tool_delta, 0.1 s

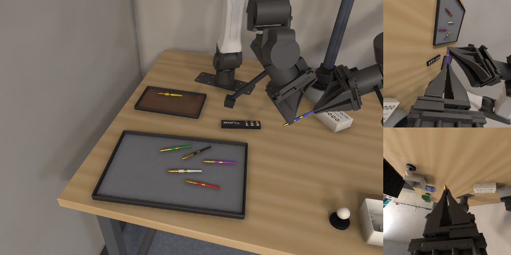R 221 472 589, 58 79 -19, -8 29 95, 5. L 287 449 596, -89 46 4, -46 -89 7, 3. Camera 1398, 0 64 77, 100 0 0

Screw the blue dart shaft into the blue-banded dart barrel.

R500500500500500500495 L500500500504500521497
